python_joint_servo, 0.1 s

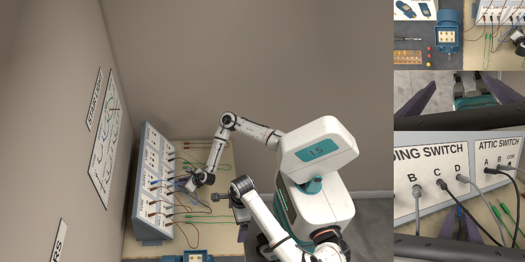R joints 84 50 -122 102 30 -71 121, 542 -394 818, 52 -46 -72, -66 -75 1, 21. L joints 138 23 -100 93 -45 98 -111, 365 74 1229, 0 0 -100, 0 -100 0, 128. Torso joints 388. Base. Camera 580 608 2427, -9 -64 -76, -99 17 -2
right.servo_j([1.460, 0.877, -2.128, 1.780, 0.516, -1.242, 2.103])
right.gripper.move(0.021)
left.servo_j([2.416, 0.404, -1.738, 1.616, -0.791, 1.718, -1.934])
left.gripper.move(0.128)
torso.move(0.388)
base.move(0.000, 0.000, 0.000)

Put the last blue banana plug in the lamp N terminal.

right.gripper.move(0.000)
